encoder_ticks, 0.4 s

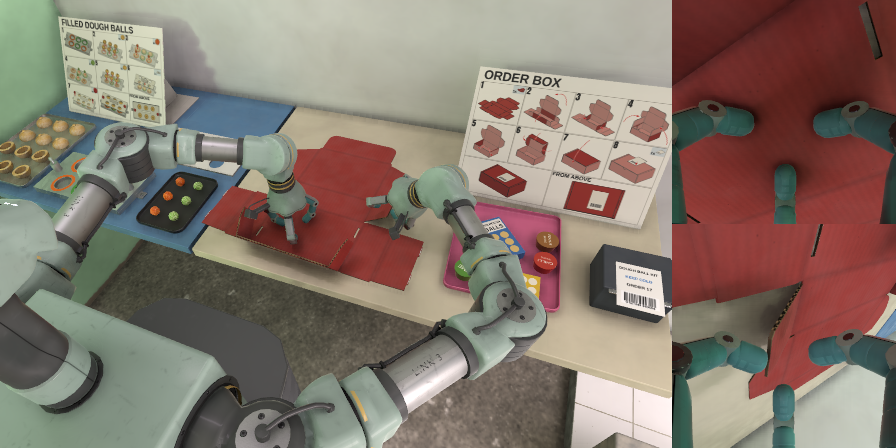R joints 78 42 -79 80 115 -63 -11, 647 -167 847, 35 56 -75, 38 64 66, 36, tips 0 -22 128, 24 15 132, -24 14 133. L joints 95 14 -106 80 125 -89 -3, 543 38 804, 0 -2 -100, 6 100 -2, 50, tips 0 33 134, 29 -16 134, -30 -16 134. Torso joints 252. Base. Camera -16 -370 1593, 58 30 -76, 37 -92 -8
2935,2527,1153,2955,3361,1334,1921,36,0,-22,128,24,15,132,-24,14,133,3134,2208,837,2964,3465,1034,2017,50,0,33,134,29,-16,134,-30,-16,134,252,0,0,2048

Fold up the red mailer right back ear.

3007,2463,1094,2939,3363,1294,2015,38,0,-25,134,24,15,132,-24,14,133,3114,2195,825,2949,3449,1039,2015,71,0,35,136,35,-25,142,-42,-28,141,249,0,0,2049
